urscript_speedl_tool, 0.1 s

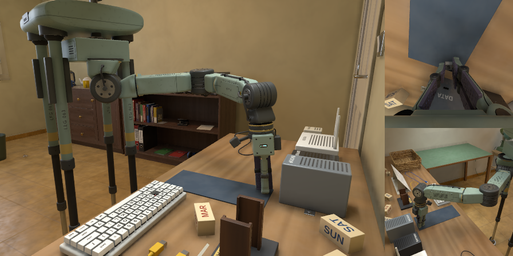R 198 314 648, 10 99 -8, 16 6 99, 15. Base. Camera 1061, 0 23 97, 100 0 0

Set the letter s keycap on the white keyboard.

speedl(in_tool([-0.009, -0.005, -0.079, 0.00, 0.00, 0.00]), a=5)
rq_move(235)
set_base([0.000, 0.000, 0.00])
